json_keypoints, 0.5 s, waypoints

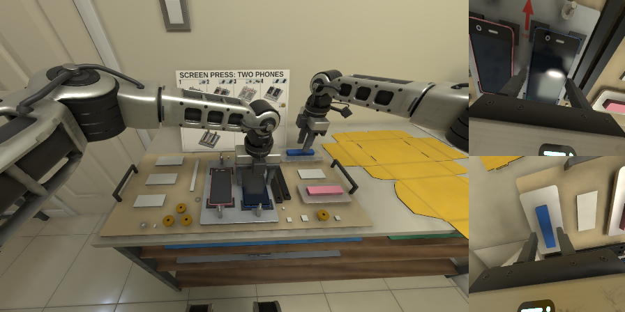R 564 -264 888, 0 0 -100, -100 -1 0, 38. L 426 -70 861, 0 0 -100, 1 -100 0, 77. Base. Camera 124 -2 1229, 75 -2 -66, -3 -100 0
{"right": {"points": [563.9, -263.8, 1007.8, 593.5, -263.7, 887.9, 535.2, -264.1, 887.7]}, "left": {"points": [425.9, -70.0, 981.2, 426.1, -118.7, 861.2, 425.3, -21.4, 861.2]}, "base": [0.0, 0.0, 0.000]}

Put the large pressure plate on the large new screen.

{"left": {"points": [425.9, -70.5, 983.0, 426.1, -119.1, 863.0, 425.2, -21.8, 863.0]}, "base": [-0.1, 0.0, 0.000]}
